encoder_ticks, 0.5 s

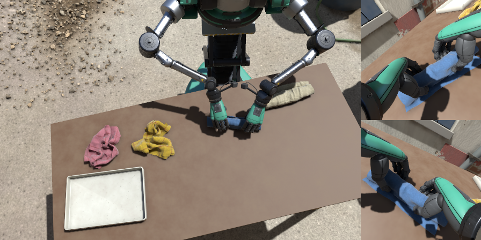R joints 90 40 -105 105 33 -47 93, 556 -38 824, 9 26 -96, 99 7 11, 36, tips 15 19 125, 21 71 126, 4 69 125, -12 70 122, -28 72 109. L joints 70 42 -78 99 46 -46 53, 568 52 824, 2 -25 -97, -96 28 -9, 39, tips 15 -18 125, 21 -73 126, 4 -72 125, -13 -72 122, -27 -78 110. Torso joints 228. Base. Camera 1152 -166 2154, -42 -7 -91, 0 100 -7
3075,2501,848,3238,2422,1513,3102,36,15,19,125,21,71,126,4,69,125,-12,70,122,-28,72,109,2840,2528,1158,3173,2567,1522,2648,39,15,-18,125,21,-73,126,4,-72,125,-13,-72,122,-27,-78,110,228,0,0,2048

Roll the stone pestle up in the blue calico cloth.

3073,2502,848,3242,2418,1511,3105,20,15,21,125,21,69,125,4,60,125,-12,58,122,-28,63,109,2837,2531,1158,3177,2564,1522,2650,24,15,-20,125,21,-65,125,4,-63,125,-13,-61,122,-28,-71,110,228,0,0,2048
